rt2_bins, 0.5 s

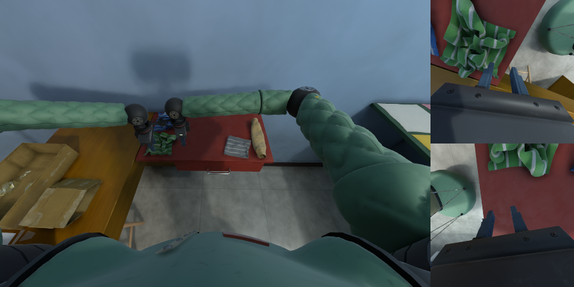R 616 171 850, -1 2 -100, 97 24 0, 36. L 584 321 847, 1 1 -100, -98 -18 -2, 35. Base. Head 0 52. Camera 139 5 1438, 61 0 -79, 0 -100 0

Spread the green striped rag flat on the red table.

0 111 192 116 124 126 84 172 130 179 116 125 130 94 173 128 128 128 128 128
